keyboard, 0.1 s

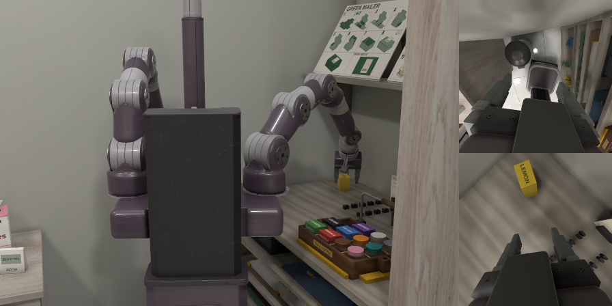R 438 516 1803, 9 87 48, 98 0 -19, 64. L -260 472 1696, 0 100 0, 100 0 2, 94. Base. Camera 605, 0 22 97, 100 1 0

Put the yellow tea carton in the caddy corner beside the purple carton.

R> r1
